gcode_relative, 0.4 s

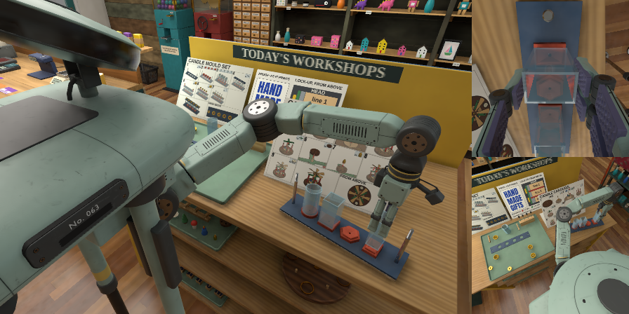R 477 -530 125, 0 0 -100, -96 28 0, 49. Base. Camera -120 -442 652, 72 40 -56, 48 -88 -2

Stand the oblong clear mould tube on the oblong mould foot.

G91 G1 X-0.2 Y-0.2 Z-4.8 A0.4 B-0.3 C0.0 S39.0
